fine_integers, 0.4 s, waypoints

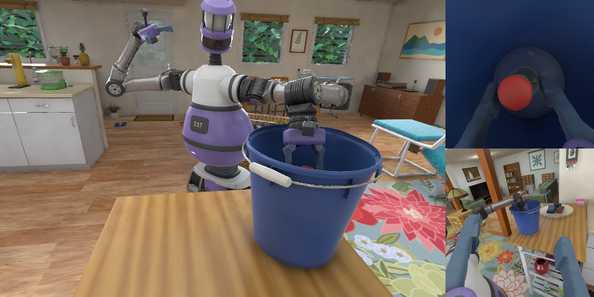R 273 -120 1431, 26 96 -7, 86 -27 -43, 100. L 495 629 1099, 33 28 -90, 64 -77 0, 50. Camera 999 756 1379, -75 -54 -39, -60 80 3
27308,-12037,143148,-15920,-7308,-10495,10000,49504,62883,109920,-27510,-9847,-6230,5014

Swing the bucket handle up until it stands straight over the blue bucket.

27292,-12059,143152,-15919,-7307,-10497,10000,48832,61773,118935,-27366,-9803,-6027,5014
